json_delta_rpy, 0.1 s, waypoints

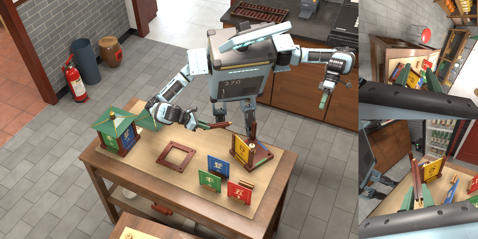R 431 -252 255, -3 80 -60, 99 12 11, 19. L 482 316 346, 57 -41 -71, 58 -41 71, 40. Base. Camera 1670 -390 1609, -70 0 -72, 9 99 -9

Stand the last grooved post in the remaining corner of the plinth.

{"right": {"position": {"x": 10.6, "y": 14.2, "z": 6.8}, "rotation": {"roll": -2.2, "pitch": -3.6, "yaw": 3.6}, "grip": 0.00}, "left": {"position": {"x": -0.7, "y": -0.6, "z": -0.2}, "rotation": {"roll": -0.2, "pitch": 0.2, "yaw": 0.0}}, "base": {"forward": -0.1, "left": 0.0, "turn_left": 0.0}}
